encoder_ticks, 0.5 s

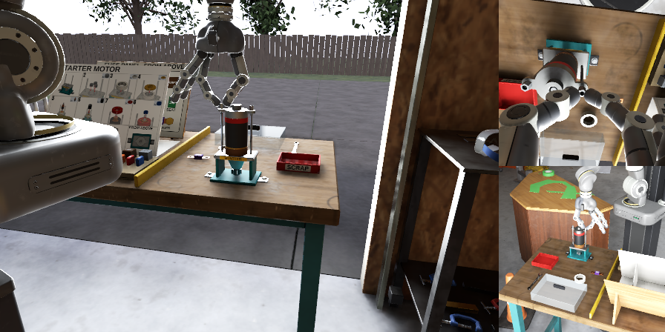R joints 25 10 23 118 -22 62 -129, 496 -24 208, 0 0 -100, -40 92 0, 4, tips 0 -15 175, 30 110 168, 0 13 177, -30 110 168. Torso joints 787. Base. Camera -167 -529 329, 79 50 -34, 54 -84 1
2331,2157,2314,3390,1803,2758,577,4,0,-15,175,30,110,168,0,13,177,-30,110,168,787,0,0,2048

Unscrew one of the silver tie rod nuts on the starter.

2317,2154,2299,3390,1807,2759,676,12,0,-19,175,30,109,169,0,17,177,-30,110,168,787,0,0,2048
